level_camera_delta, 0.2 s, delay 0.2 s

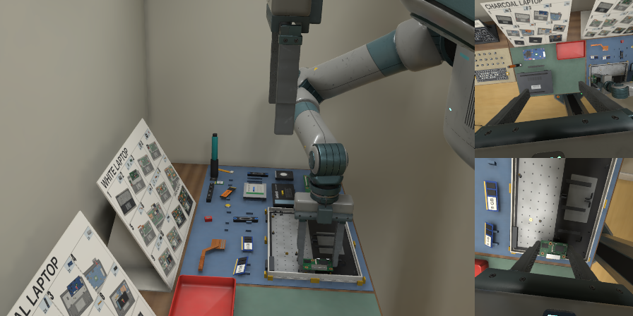R 212 699 1051, 0 100 0, 100 0 -5, 70. L 68 223 714, 0 100 0, 0 0 100, 128. Base. Camera 736, 1 39 92, 100 -3 0

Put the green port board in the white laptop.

R500506499500500500497 L500500500 B500500500
